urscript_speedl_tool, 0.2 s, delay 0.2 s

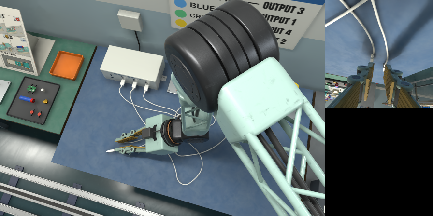R -240 1016 222, -80 60 -2, 2 0 -100, 24. Base. Camera 1060, -8 94 34, 100 9 0

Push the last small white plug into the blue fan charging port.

speedl(in_tool([0.000, 0.000, 0.000, 0.00, 0.00, 0.00]), a=5)
rq_move(220)
set_base([0.000, 0.000, 0.00])
